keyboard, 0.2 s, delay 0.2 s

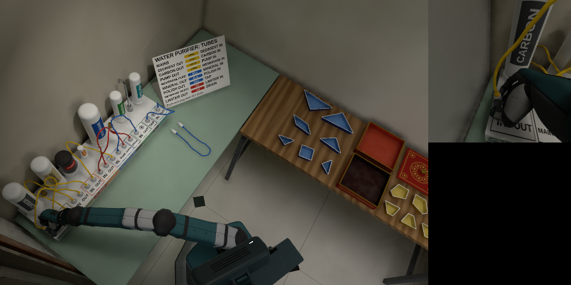R -562 1510 308, -38 83 -41, -73 1 68, 0, tips 18 33 107, 19 58 108, 6 33 91. Base. Camera 1580, 10 89 45, 99 -11 0

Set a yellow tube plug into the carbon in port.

> d1 w2
